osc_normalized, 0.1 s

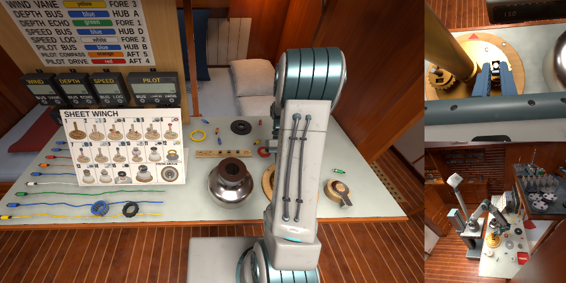R 365 -112 89, -70 -1 -71, -2 100 0, 13. Base. Head -1 47. Camera 3 149 647, 68 -1 -73, -1 -100 0

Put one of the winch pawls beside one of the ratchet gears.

[0.002, -0.001, -0.014, 0.000, 0.000, 0.000, 0.84, 0.000, 0.000, 0.000, 0.000, 0.000]
